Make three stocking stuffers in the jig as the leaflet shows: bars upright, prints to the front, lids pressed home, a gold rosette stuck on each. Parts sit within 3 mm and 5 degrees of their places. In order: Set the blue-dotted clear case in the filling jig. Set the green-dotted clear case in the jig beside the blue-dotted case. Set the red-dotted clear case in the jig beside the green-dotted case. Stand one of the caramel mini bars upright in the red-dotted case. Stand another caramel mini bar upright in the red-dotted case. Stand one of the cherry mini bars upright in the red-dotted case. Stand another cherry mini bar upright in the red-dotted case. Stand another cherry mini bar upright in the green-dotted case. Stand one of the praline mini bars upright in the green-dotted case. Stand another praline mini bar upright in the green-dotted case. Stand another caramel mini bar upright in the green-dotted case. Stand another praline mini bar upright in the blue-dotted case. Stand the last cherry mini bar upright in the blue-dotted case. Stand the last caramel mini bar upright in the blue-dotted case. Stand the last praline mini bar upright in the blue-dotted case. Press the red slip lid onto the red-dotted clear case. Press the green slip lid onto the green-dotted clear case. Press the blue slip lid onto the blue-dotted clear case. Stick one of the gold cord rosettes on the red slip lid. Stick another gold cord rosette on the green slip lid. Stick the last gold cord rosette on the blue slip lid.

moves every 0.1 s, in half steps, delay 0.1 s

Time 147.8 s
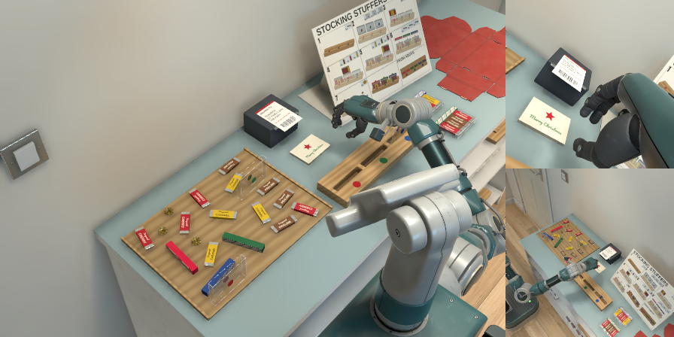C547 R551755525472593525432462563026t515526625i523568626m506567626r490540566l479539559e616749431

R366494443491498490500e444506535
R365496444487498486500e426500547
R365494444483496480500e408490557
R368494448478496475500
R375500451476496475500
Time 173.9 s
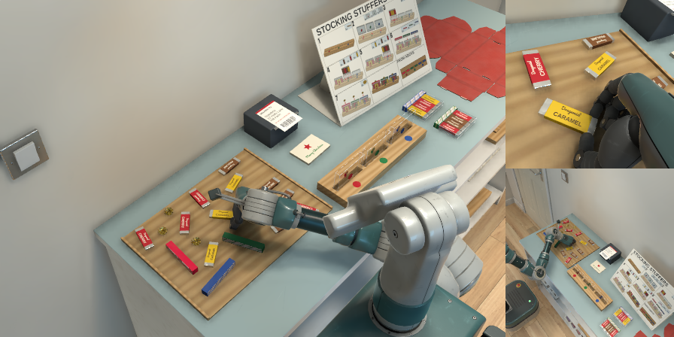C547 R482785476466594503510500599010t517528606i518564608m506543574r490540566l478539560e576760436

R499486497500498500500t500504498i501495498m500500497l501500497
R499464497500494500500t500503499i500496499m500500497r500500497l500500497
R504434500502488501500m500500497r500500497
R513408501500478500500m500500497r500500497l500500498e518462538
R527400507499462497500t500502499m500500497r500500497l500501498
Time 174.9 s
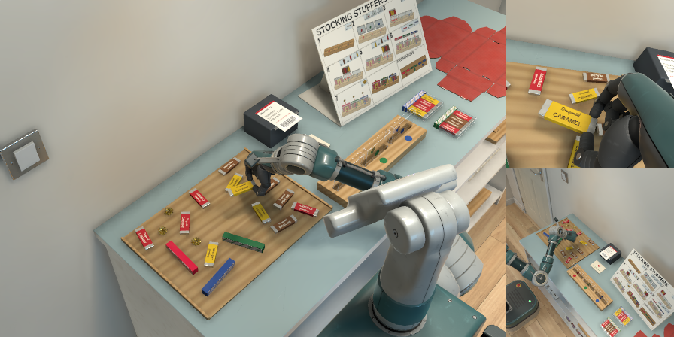C547 R496759480474596488457500590009t517530606i518564608m506543565r490541558l478541552e594744448

R577482524505428493500t501507497i502492496m500501498l500501499
R576484526508430492500
R577484524512430492500r500501499
R575484523515430491500
R574486521518432493500
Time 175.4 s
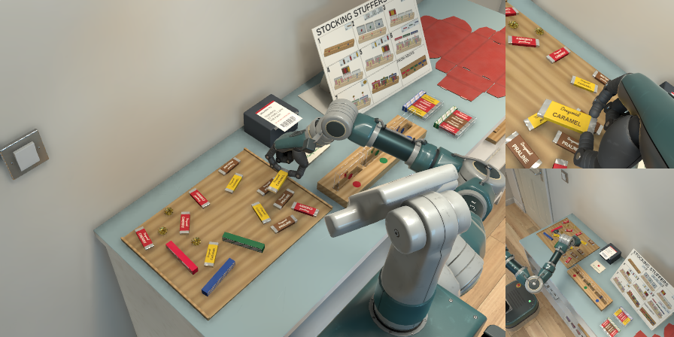C547 R516755486491598484413500549009t518530606i518564608m506545563r490542556l478542551e613727449

R572486520522432494500t500505498i500493497
R570484519528434495500i500494497
R566484518532434496500t500502499i500496499
R565484517535436500500m500500501r500500501l501499500
R563486516539438506500m500500502l501499501e536472481
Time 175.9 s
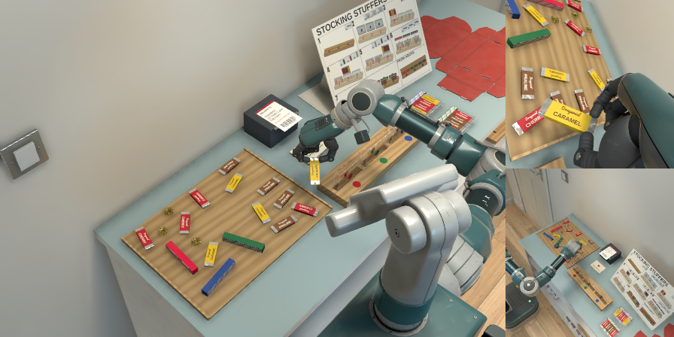C547 R534752493499600504400499493009t518530606i518564608m506545563r490543556l478542551e621717447

R557484514543442512500i501496498e539494471
R552486511546448515500r500500501e528536464
R548486510546452520500
R545486511550458526500t500503498i501495497
R540486508554464532500t500504498i501494497m500500499r500500499
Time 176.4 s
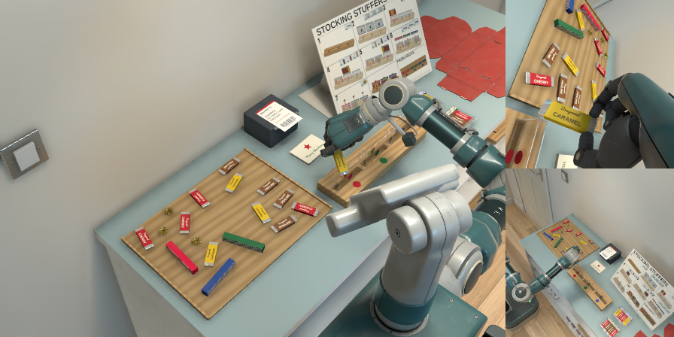C547 R547748498477590536414498449009t518530606i518564608m506545564r490542558l479541552e629721440

R533488505553470538500t500505498r500501499l500500499
R527490503553476540500t500506498i501493497
R521496502550480541500t500507497i501492496m500500499r500501499
R516502503543484538500
R510512502530490530500t500505498i501493497e474554463
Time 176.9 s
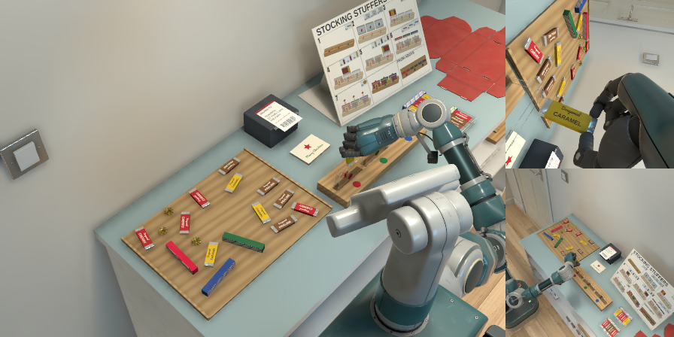C547 R553744501441553561428499430009t518530606i518564608m506545563r490543556l478541551e627746424

R504516500520496519500t500503498i501496498
R502512496509498508500t500502499
Rm500500501r500499501l500500501
Rt499502499m500500502
hold
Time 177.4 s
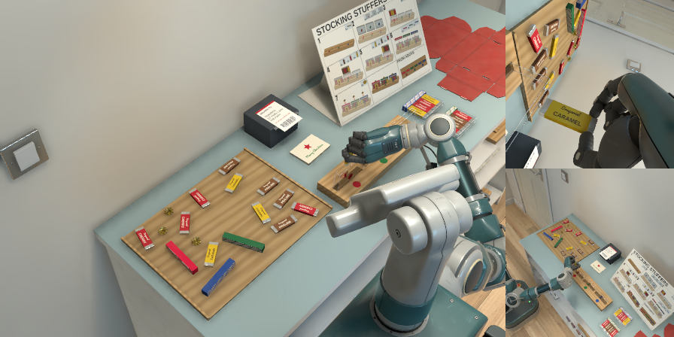C547 R554746502433538564431499428009t518530606i518564608m506545563r490543557l478541552e623754418

hold
R498502499502500501500
R497508501503500499500
R498516499503500499500
R501520498
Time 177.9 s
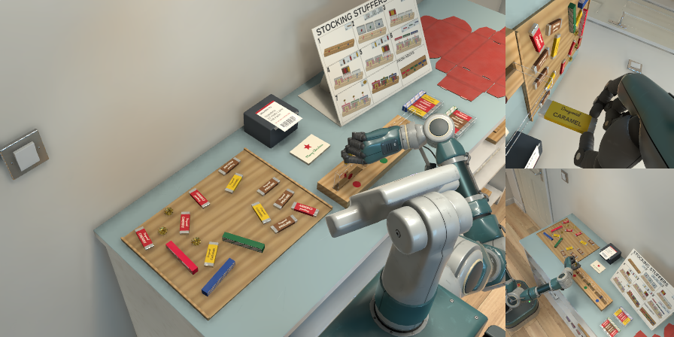C547 R554747502433538564431500428009t517530606i518564608m506545565r490542557l478541552e623754418

R501530498
R499538497
R497546497
R500550496
R502544496
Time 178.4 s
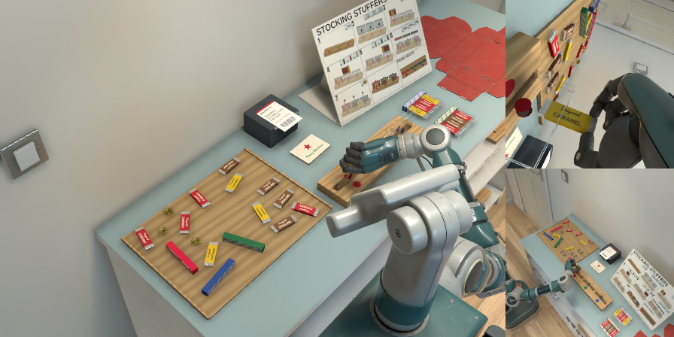C547 R553757502433537564431501428009t517530606i518564608m506545565r490542557l478541552e621757416

R501530498
R499514497
R499504497
hold
hold
R500500496499500502500
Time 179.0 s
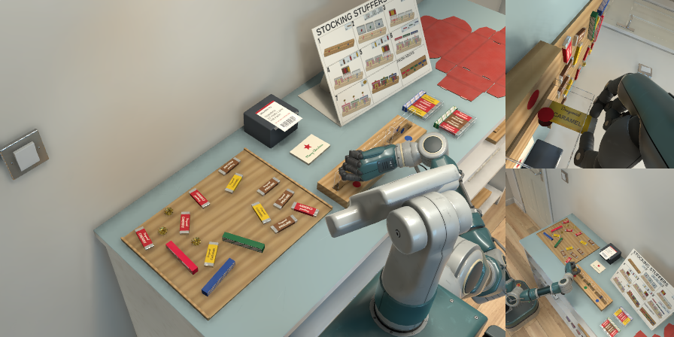C547 R554762502433537564431501428009t517530606i518564608m506545565r490542557l478541552e620759414

R500502496497500503500
hold
R499498497499498502500
hold
hold
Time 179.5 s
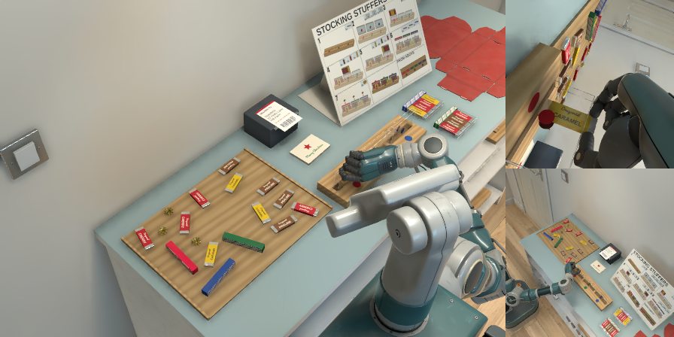C547 R554763502432537563431498427009t517530606i518564608m506545565r490542557l478541552e619759414

hold
Rt500501499i500498499
Rt500499500i500499500
Ri500501500
Rt500498500i500502500
Rt500498500i500503500
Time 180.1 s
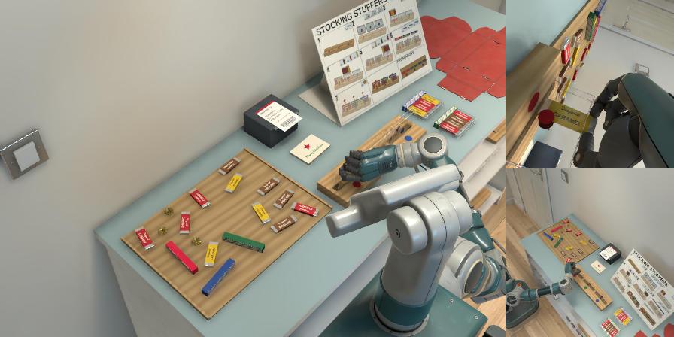C547 R553763502432537563431498427011t517529606i518565608m506545565r490542557l478541552e619759414

Rt500497501i500503500
Rt500497500m500499502r500500502l500500502
Rm500499505l501498503
Ri499501500m500499507r500497504l500499502
Rm500500506r500497504l501498503
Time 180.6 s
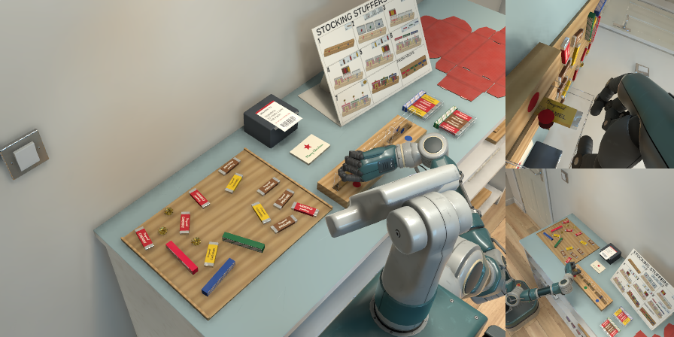C547 R553763502432537563431498427016t518525606i518568608m506544568r490542559l478540554e619759414

R499488497498500499500m500500504r500498504l501498503
R495466496497500497500
R476452485491496490500m500500501r500500502l500500502e519472526
R441456470484492482500m500500501r500500502e518460538
R410472457478490475500
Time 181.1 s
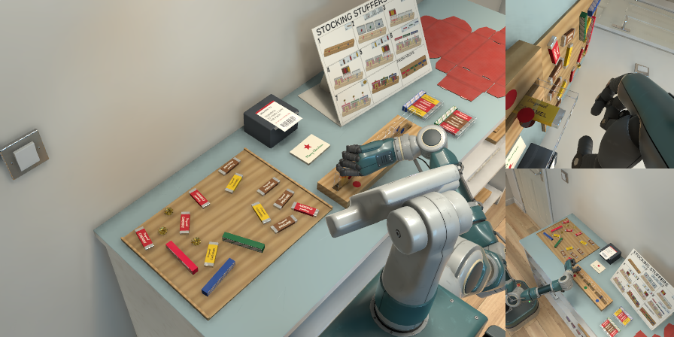C547 R550757500433543560433498426016t518525606i517569608m506543574r490539564l479538558e621757416

R389488448474488469500r500501501l500501501
R381502443473486467500
R379508442473486467500l500500501
R381512443475486467500
R381512443476486466500
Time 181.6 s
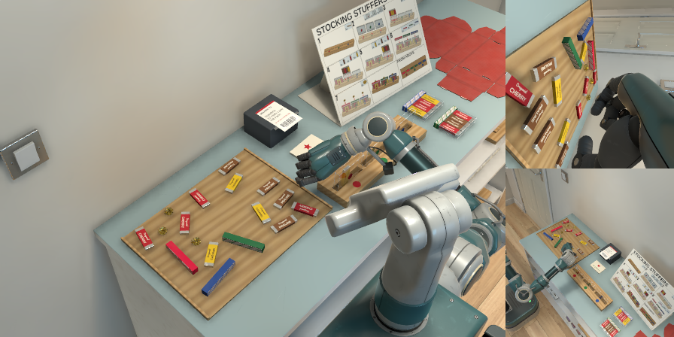C547 R526756488441569543440498420016t517525606i517569608m506543574r490540566l478539559e618745433

R381514443475486463500
R379512442474486463500
R378512444477486462500
R377512441479486463500
R379516442481486464500
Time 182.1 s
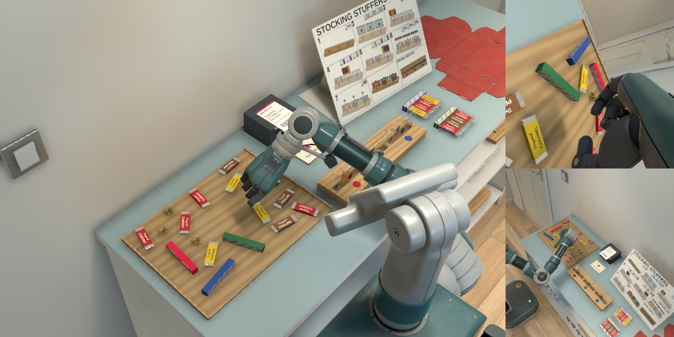C547 R493761472467593517450499413016t517525606i517569608m506543574r490540566l478539559e590742450

R379518442483486464500
R390530447484486465500
R405548453487488468500
R436562466491492475500
R470560483496494485500
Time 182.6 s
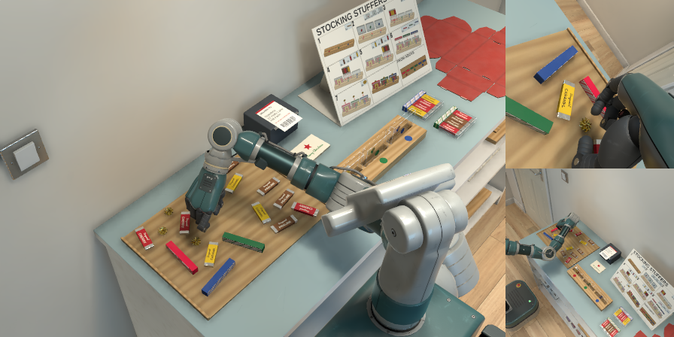C547 R467770459496600501460499408016t517525606i517569608m506543574r490540566l478539559e551738450

R494544493
R503522497500500500500
R502506496
hold
hold
R501508494
